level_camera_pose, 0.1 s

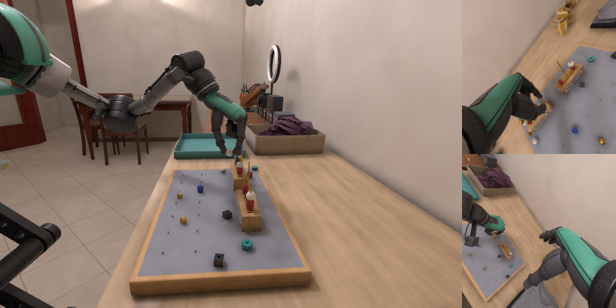R -20 -107 363, 0 100 0, 86 0 50, 96, tips 15 -12 123, 21 106 124, 4 106 125, -13 107 122, -28 104 102. L -2 171 546, 1 100 1, -96 0 27, 4, tips 15 -33 124, 15 -61 126, 6 -44 63, -10 -42 56, -22 -41 51. Camera 319, 0 32 95, 100 -1 0
R495473341500600500586500550096t500500500i500500500m500500500r500500500l500500500 L500543387501600501404500527004t500500500i500500500m500500500r500500500l500500500

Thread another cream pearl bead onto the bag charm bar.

L505542376501600501404501527000t501491497i501509497m500499499r500499499l500499499
